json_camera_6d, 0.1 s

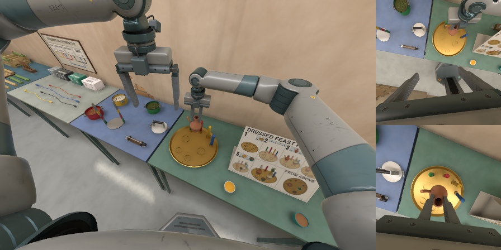R 48 -33 736, 0 67 75, 97 17 -16, 29. L -107 -71 421, 0 66 75, 100 8 -7, 128. Base. Camera 739, 0 -66 -75
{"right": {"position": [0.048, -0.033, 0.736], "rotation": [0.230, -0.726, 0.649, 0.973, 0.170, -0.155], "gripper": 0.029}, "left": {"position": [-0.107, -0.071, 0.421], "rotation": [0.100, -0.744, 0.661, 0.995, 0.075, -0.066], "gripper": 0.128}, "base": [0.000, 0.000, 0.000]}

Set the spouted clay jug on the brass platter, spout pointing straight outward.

{"right": {"position": [0.003, -0.005, 0.773], "rotation": [0.383, -0.692, 0.611, 0.924, 0.288, -0.253], "gripper": 0.018}, "left": {"position": [-0.107, -0.071, 0.421], "rotation": [0.100, -0.744, 0.660, 0.995, 0.075, -0.066], "gripper": 0.128}, "base": [0.000, 0.000, 0.000]}
